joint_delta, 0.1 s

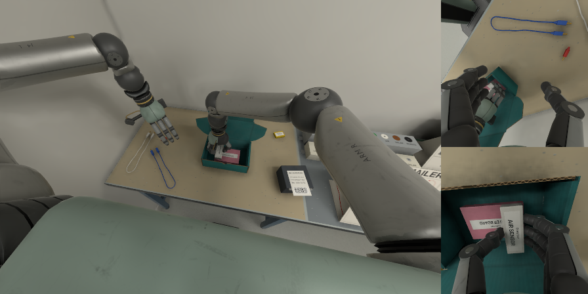R joints 87 -11 -112 65 -69 4 77, 527 102 65, 4 -1 -100, -1 100 -1, 29, tips 0 -25 145, 23 22 147, 0 22 147, -23 22 147. L joints 114 63 -116 111 -75 18 2, 471 316 223, -4 -20 -98, 71 69 -17, 95, tips 0 57 145, 23 -55 147, 0 -55 146, -23 -55 146. Torso joints 806. Base. Head 11 56. Camera 125 18 701, 55 11 -83, 19 -98 0

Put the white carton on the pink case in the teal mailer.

R483495491479510501487485t500508497i500495499m500495499r500495499 L500500500501499499500501t500500500i500500500m500500501r500500501 B500500500
